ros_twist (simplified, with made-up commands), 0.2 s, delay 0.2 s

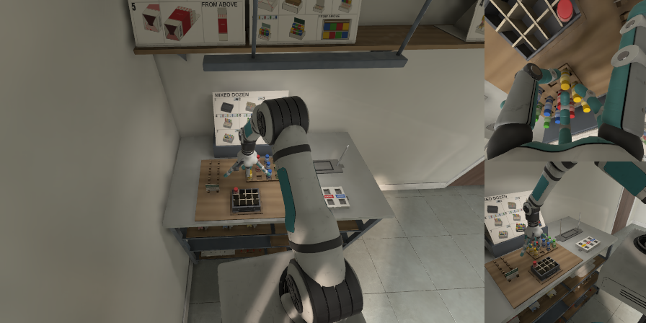R 647 39 124, 0 0 -100, 99 -12 0, 34, tips 0 -25 146, 111 -36 131, 15 20 146, -15 20 146, -108 -35 134. Base. Camera 20 174 961, 63 -11 -77, -17 -99 0

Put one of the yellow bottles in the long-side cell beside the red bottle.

twist: {linear: {x: 0.021, y: -0.016, z: -0.047}, angular: {x: 0.00, y: 0.00, z: 0.00}}
gripper: {position: 0.034}
thumb: {thumb_x: 0.000, thumb_y: 0.000, thumb_z: 0.000}
index: {index_x: 0.000, index_y: 0.000, index_z: 0.000}
middle: {middle_x: 0.000, middle_y: 0.000, middle_z: 0.000}
ring: {ring_x: 0.000, ring_y: 0.000, ring_z: 0.000}
little: {little_x: 0.006, little_y: 0.002, little_z: 0.004}
cmd_vel: {linear: {x: 0.000, y: 0.000}, angular: {z: 0.00}}
